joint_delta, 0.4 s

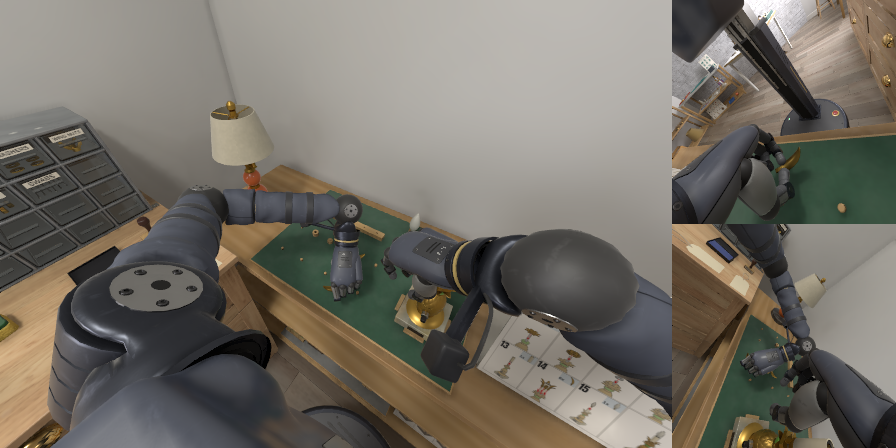R joints 70 11 -61 129 60 -89 24, 339 95 272, 19 4 -98, 21 97 8, 16, tips 15 25 125, 15 68 126, 6 44 74, -10 40 66, -21 39 59. L joints 53 58 -72 103 105 -89 -103, 368 248 38, 0 0 -100, 81 59 0, 0, tips 17 -36 105, 19 -56 107, 7 -44 67, -10 -42 60, -22 -41 54. Torso joints 658. Base. Camera 113 51 612, 55 44 -71, 63 -78 0

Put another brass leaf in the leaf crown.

R500500500500500500500499t500500500i501500500m500500500r500500501l499500500 L511506509515513486515500t500499500i500501499m500500500r500500500l501500499
